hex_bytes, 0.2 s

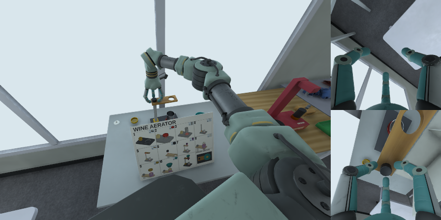R -65 475 589, 1 100 0, 17 0 -99, 44, tips 0 -30 147, 26 15 146, -26 15 147. L -664 412 77, 0 100 1, -7 1 -100, 81, tips 0 48 146, 42 -24 147, -42 -25 147. Base. Head -29 44. Camera 689, 0 69 72, 100 0 0

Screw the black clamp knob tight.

8048007FF8087EA548AFE8008008008008008008008008008008008008008008006C8800800800800800800800800800800800800800800
